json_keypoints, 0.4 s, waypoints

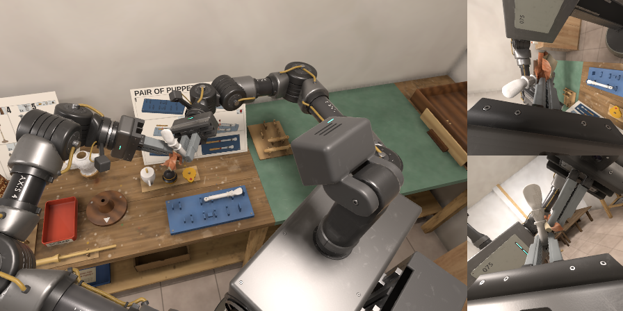R 413 21 451, -57 82 8, 72 54 -44, 13. L 441 41 466, -66 -64 -39, 36 19 -91, 2. Base. Camera 49 292 1047, 38 -47 -80, -73 -68 5
{"right": {"points": [481.2, -77.3, 441.1, 401.1, 12.1, 457.9, 425.2, 30.1, 443.2]}, "left": {"points": [519.8, 118.8, 513.2, 444.9, 43.5, 456.3, 437.1, 39.4, 476.0]}, "base": [0.0, 0.0, 0.000]}

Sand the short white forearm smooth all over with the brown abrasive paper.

{"right": {"points": [482.1, -77.1, 440.8, 407.4, 16.3, 454.6, 421.8, 27.0, 445.7]}, "left": {"points": [525.1, 122.6, 508.9, 449.8, 47.2, 452.8, 442.6, 43.5, 471.1]}, "base": [0.1, 0.0, 0.000]}
